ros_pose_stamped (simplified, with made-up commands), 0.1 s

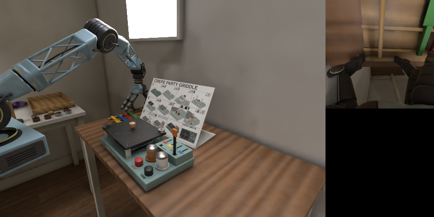R 885 99 31, -3 1 -100, -95 30 3, 77, tips 0 -51 176, 30 124 157, 0 49 178, -30 125 157. Base. Camera -57 -807 484, 75 56 -34, 59 -81 -3
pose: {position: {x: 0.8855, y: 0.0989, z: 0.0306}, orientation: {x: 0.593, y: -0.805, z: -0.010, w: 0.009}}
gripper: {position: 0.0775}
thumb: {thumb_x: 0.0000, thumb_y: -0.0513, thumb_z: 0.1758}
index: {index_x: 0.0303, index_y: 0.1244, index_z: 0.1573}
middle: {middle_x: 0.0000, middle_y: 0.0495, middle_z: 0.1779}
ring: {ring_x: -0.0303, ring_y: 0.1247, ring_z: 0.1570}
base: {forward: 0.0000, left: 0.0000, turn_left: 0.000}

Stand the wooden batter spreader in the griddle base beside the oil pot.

pose: {position: {x: 0.8856, y: 0.0990, z: 0.0306}, orientation: {x: 0.593, y: -0.805, z: -0.011, w: 0.010}}
gripper: {position: 0.0625}
thumb: {thumb_x: 0.0000, thumb_y: -0.0489, thumb_z: 0.1761}
index: {index_x: 0.0303, index_y: 0.1204, index_z: 0.1603}
middle: {middle_x: 0.0000, middle_y: 0.0465, middle_z: 0.1779}
ring: {ring_x: -0.0303, ring_y: 0.1206, ring_z: 0.1601}
